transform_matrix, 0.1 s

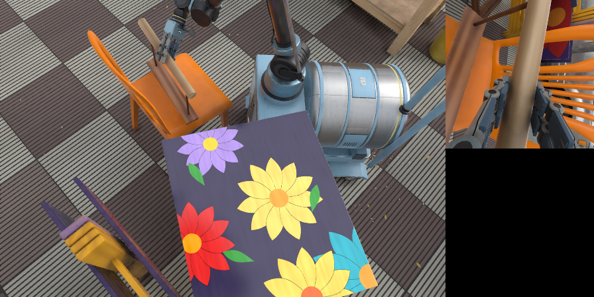R 791 -40 733, 33 76 -57, 53 35 77, 38. Camera 583 921 1950, -4 -40 -91, -100 -2 5
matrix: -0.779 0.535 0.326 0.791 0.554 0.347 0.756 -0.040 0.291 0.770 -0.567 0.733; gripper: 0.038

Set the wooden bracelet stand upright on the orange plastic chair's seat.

matrix: -0.780 0.538 0.321 0.790 0.554 0.353 0.754 -0.041 0.292 0.766 -0.573 0.725; gripper: 0.029
